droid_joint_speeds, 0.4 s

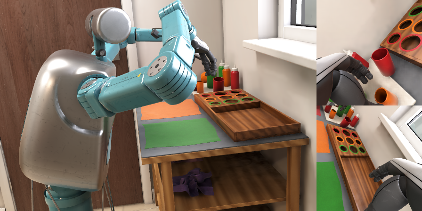R joints 137 58 -70 125 100 -87 42, 480 -180 218, 0 0 -100, 87 50 0, 96, tips 15 -12 123, 21 106 124, 4 106 125. L joints -21 121 42 89 109 -48 5, 660 380 104, 0 0 -100, -97 26 0, 56, tips 15 -11 124, 21 -82 125, 4 -82 125. Torso joints 70. Base. Camera 154 -1216 442, 17 95 -28, 98 -20 -9

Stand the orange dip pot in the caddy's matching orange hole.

[0.00, 0.00, 0.00, 0.00, 0.00, 0.00, 0.00, 0.00, 0.000, 0.000, 0.000, 0.000, 0.000, 0.000, 0.000, 0.000, 0.000, -0.12, -0.05, 0.08, 0.03, -0.11, 0.04, 0.05, 0.42, 0.000, 0.000, 0.000, 0.000, 0.000, 0.000, 0.000, 0.000, 0.000, 0.001, 0.000, 0.000, 0.000]
